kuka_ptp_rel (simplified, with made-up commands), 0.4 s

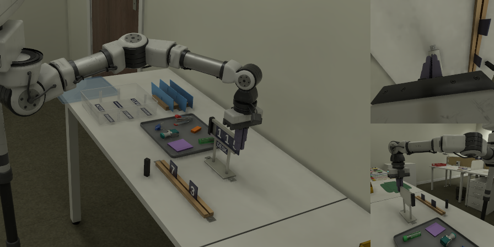R joints -38 102 98 69 76 86 34, 869 41 135, 0 0 -100, -90 -44 0, 3. Torso joints 571. Camera 571 -1238 846, 9 89 -45, 100 -7 7

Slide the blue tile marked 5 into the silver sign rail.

PTP_REL {A1 -0.48, A2 0.05, A3 -0.09, A4 0.49, A5 -0.01, A6 -0.09, A7 0.03}
GRIP(26.0)
